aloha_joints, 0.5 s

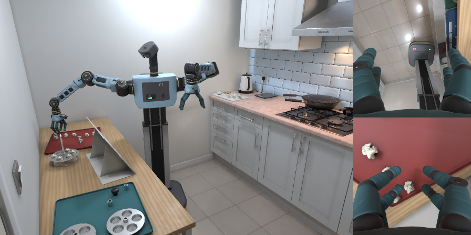R joints 58 126 -116 66 -43 55 130, -21 -737 88, 1 0 -100, 87 -49 1, 34, tips 19 -25 131, 19 25 131, -19 25 131, -19 -25 131. L joints 122 32 -106 79 -64 97 -45, 513 162 357, 0 0 -100, 0 -100 0, 112, tips 19 66 131, 19 -66 131, -19 -66 131, -19 66 131. Torso joints 772. Base. Camera 1818 -190 760, -93 18 -33, 20 98 -3
[2.137, 0.557, -1.847, 1.380, -1.111, 1.700, -0.784, 1.00, 0.019, 0.066, 0.131, 0.019, -0.066, 0.131, -0.019, -0.066, 0.131, -0.019, 0.066, 0.131, 1.004, 2.191, -2.019, 1.151, -0.753, 0.965, 2.265, 0.30, 0.019, -0.025, 0.131, 0.019, 0.025, 0.131, -0.019, 0.025, 0.131, -0.019, -0.025, 0.131, 0.772, 0.000, 0.000, 0.000]

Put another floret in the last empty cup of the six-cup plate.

[2.135, 0.556, -1.848, 1.380, -1.113, 1.698, -0.784, 1.00, 0.019, 0.066, 0.131, 0.019, -0.066, 0.131, -0.019, -0.066, 0.131, -0.019, 0.066, 0.131, 1.223, 2.200, -2.255, 0.903, -0.698, 1.031, 2.069, 0.30, 0.019, -0.026, 0.131, 0.019, 0.025, 0.131, -0.019, 0.025, 0.131, -0.019, -0.025, 0.131, 0.773, 0.000, 0.000, 0.000]
